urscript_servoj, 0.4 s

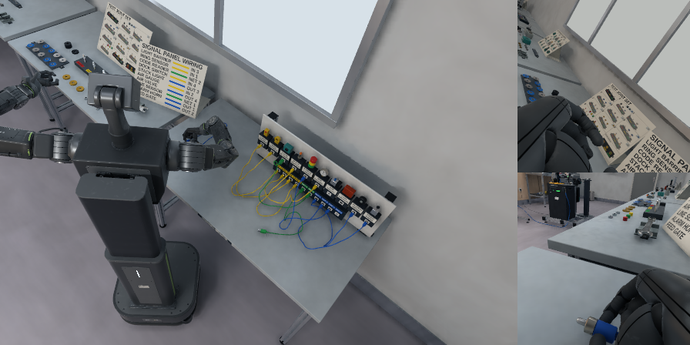R joints 39 26 -46 54 100 -67 -44, 515 -122 28, -43 39 -81, 62 78 5, 4, tips 15 26 90, 15 46 93, 5 38 53, -9 35 47, -18 35 43. L joints 39 105 -55 114 56 8 118, 507 401 389, 55 -79 -26, -82 -57 0, 14, tips 14 -21 91, 14 -58 91, 5 -37 62, -8 -33 56, -18 -33 50. Torso joints 800. Base. Camera -676 -326 1390, 60 -10 -79, -1 -99 13
servoj([0.6849, 0.4620, -0.8034, 0.9420, 1.7527, -1.1756, -0.7609]) # right
rq_move(243) # right
set_thumb([0.015, 0.026, 0.090]) # right
set_index([0.015, 0.046, 0.093]) # right
set_middle([0.005, 0.038, 0.053]) # right
set_ring([-0.009, 0.035, 0.047]) # right
set_little([-0.018, 0.035, 0.043]) # right
servoj([0.6824, 1.8309, -0.9648, 1.9817, 0.9844, 0.1446, 2.0561]) # left
rq_move(210) # left
set_thumb([0.014, -0.021, 0.091]) # left
set_index([0.014, -0.058, 0.091]) # left
set_middle([0.005, -0.037, 0.062]) # left
set_ring([-0.008, -0.033, 0.056]) # left
set_little([-0.018, -0.033, 0.050]) # left
set_torso([0.800])
set_base([0.000, 0.000, 0.0000])

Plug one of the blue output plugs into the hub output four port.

servoj([0.7182, 0.6404, -0.7580, 1.2862, 1.8083, -1.2360, -0.2347]) # right
rq_move(255) # right
set_thumb([0.016, 0.037, 0.085]) # right
set_index([0.018, 0.032, 0.084]) # right
set_ring([-0.009, 0.036, 0.047]) # right
set_index([0.014, -0.059, 0.091]) # left
set_little([-0.018, -0.033, 0.049]) # left
set_base([0.000, 0.000, 0.0005])
